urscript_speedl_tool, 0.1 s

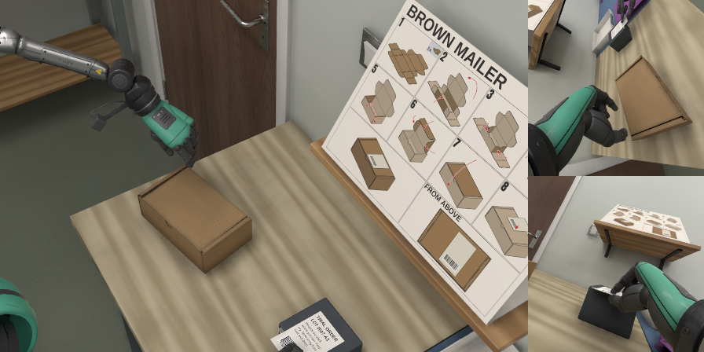R 40 1205 651, 38 47 80, 45 -85 28, 0, tips 15 39 125, 16 55 127, 6 43 74, -10 41 66, -21 39 60. L -186 1132 1070, 14 97 19, -78 -1 62, 25, tips 15 -19 125, 15 -75 125, 6 -44 75, -10 -40 66, -21 -39 60. Base. Camera 2083, 0 74 67, 100 1 0

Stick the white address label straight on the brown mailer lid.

speedl(in_tool([0.000, 0.000, 0.000, 0.00, 0.00, 0.00]), a=5) # right
rq_move(255) # right
set_thumb([0.000, 0.000, 0.000]) # right
set_index([0.000, 0.000, 0.000]) # right
set_middle([0.000, 0.000, 0.000]) # right
set_ring([0.000, 0.000, 0.000]) # right
set_little([0.000, 0.000, 0.000]) # right
speedl(in_tool([0.000, 0.000, 0.000, 0.00, 0.00, 0.00]), a=5) # left
rq_move(189) # left
set_thumb([0.000, 0.000, 0.000]) # left
set_index([0.000, 0.000, 0.000]) # left
set_middle([0.000, 0.000, 0.000]) # left
set_ring([0.000, 0.000, 0.000]) # left
set_little([0.000, 0.000, 0.000]) # left
set_base([0.000, 0.000, 0.00])
